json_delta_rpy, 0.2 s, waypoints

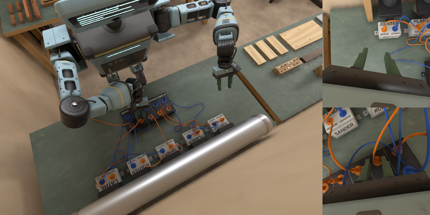R 419 -53 68, 59 -16 -79, -27 -96 -1, 27. L 497 416 193, 54 -2 -84, -25 -96 -15, 44. Base. Camera 725 -95 935, -34 19 -92, 45 89 2

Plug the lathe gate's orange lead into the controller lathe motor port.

{"right": {"position": {"x": -5.3, "y": 1.0, "z": 8.0}, "rotation": {"roll": 0.0, "pitch": 0.0, "yaw": 0.1}, "grip": 0.25}, "left": {"position": {"x": -32.8, "y": -51.7, "z": -8.4}, "rotation": {"roll": 9.8, "pitch": 6.5, "yaw": -5.0}}}
